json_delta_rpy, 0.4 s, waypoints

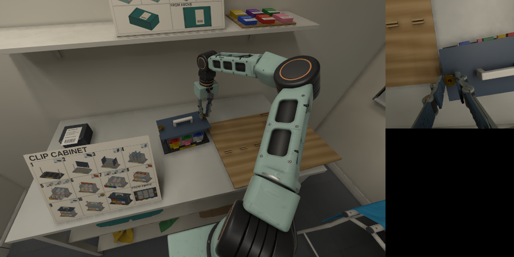R 611 -75 162, 0 0 -100, -21 98 0, 25. Base. Head -12 47. Camera -2 118 740, 66 -14 -73, -21 -98 0

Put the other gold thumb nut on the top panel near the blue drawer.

{"arm": {"position": {"x": 0.0, "y": 0.0, "z": -10.0}, "rotation": {"roll": 0.0, "pitch": -0.1, "yaw": -0.1}, "grip": 0.00}, "base": {"forward": 0.0, "left": 0.1, "turn_left": 0.0}}
